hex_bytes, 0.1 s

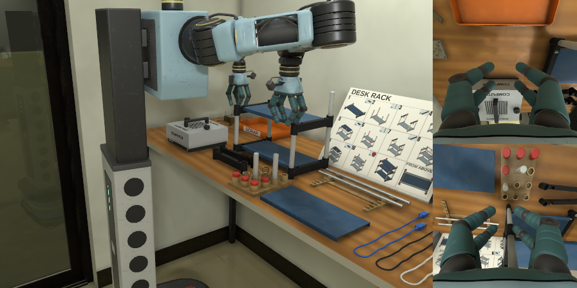R 217 301 1167, 1 100 0, -65 1 76, 27, tips 19 -22 130, 19 22 131, -19 21 131, -19 -21 131. L 97 361 1668, 0 100 0, 57 0 -82, 33, tips 19 25 131, 19 -25 131, -19 -25 131, -19 25 131. Base. Camera 1297, 0 31 95, 100 -1 0

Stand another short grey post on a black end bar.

82A7FC8B37F97F8838C0C800800800800800800800800800800800800800800800800800800B34800800800800800800800800800800800800800800800
